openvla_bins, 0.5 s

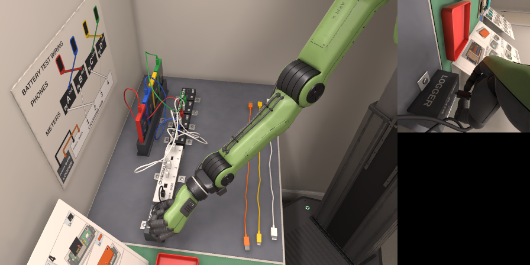R -122 228 837, -85 26 46, -14 73 -67, 6, tips 18 32 106, 18 62 108, 6 44 73, -10 41 66. Base. Camera 824, 0 -69 -73

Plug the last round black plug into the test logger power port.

127 127 127 127 124 131 14 128 129 128 128 128 128 128 128 128 128 128 128 128 128 128
